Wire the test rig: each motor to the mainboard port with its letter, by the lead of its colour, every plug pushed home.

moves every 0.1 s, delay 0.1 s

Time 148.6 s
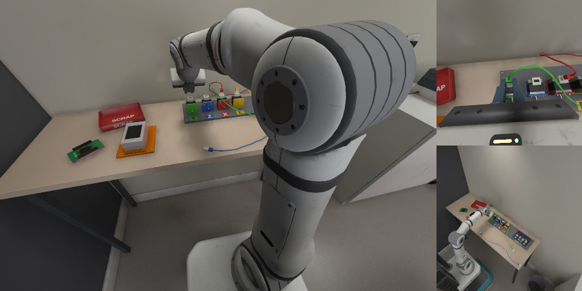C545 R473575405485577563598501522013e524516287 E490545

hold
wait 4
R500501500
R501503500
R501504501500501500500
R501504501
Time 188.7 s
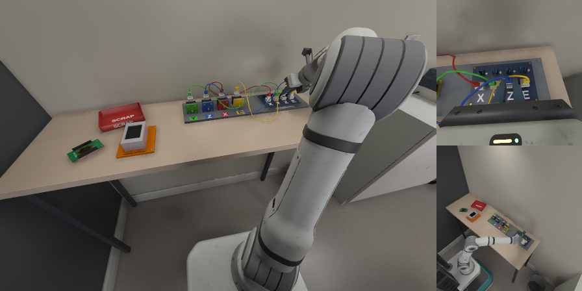C545 R580586424486576563598501522013e548522305 E490545

R500504500
R499506500
R499508501
R500512501498500500500
R500518502497500500500
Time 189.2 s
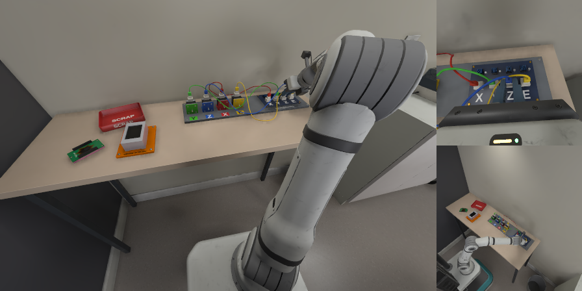C545 R580588424486576564598500522013e548522306 E490545

R501523503495500500500
R501524504495500499500
R501525504
R501524503
R500514502498500500500
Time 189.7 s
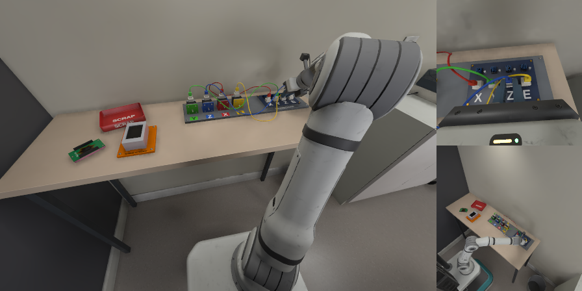C545 R580589425486576563598500522013e549522308 E490545

R500504501500500501500
R500502500
hold
hold
R500501501
R500501501499500500510
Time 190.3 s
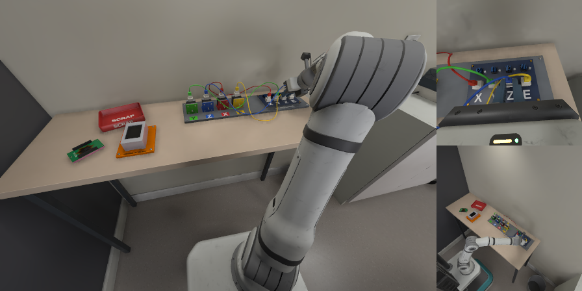C545 R580589424485576564598501522013e548522306 E490545

hold
R500501501500500500500
hold
R500499499
R501496495
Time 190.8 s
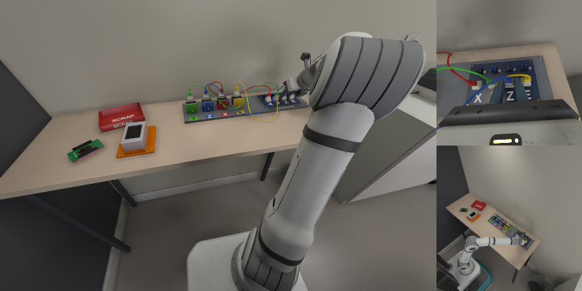C545 R580589424485576563598501522023e548522306 E490545

R502491489
R505483480
R507476472
R508474466
R508475463500500500540
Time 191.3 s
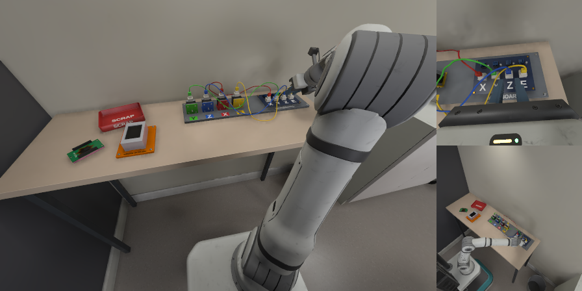C545 R582582415485576563598501522023e547520300 E490545

R509477463500500500540
R509479463500500500540
R508483468500500500540
R507487473499500500533
R505491482
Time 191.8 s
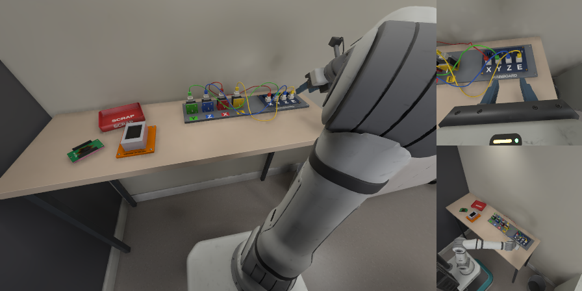C545 R586571397485576564598501521050e541516286 E490545

R503494489
R501497495
hold
hold
hold
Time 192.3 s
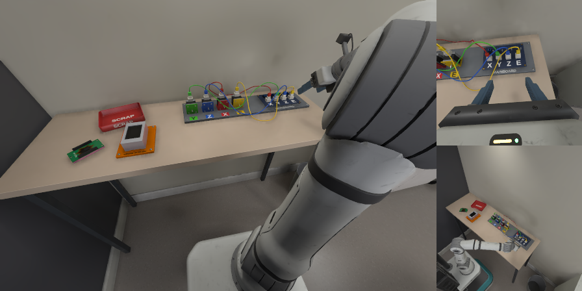C545 R587569393485576563598501521070e540516282 E490545

hold
hold
hold
hold
hold
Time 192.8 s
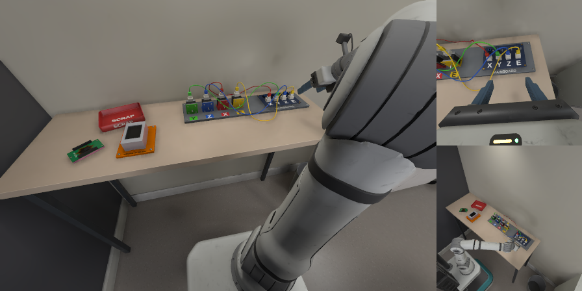C545 R587569393485576563598501521070e540516283 E490545

done
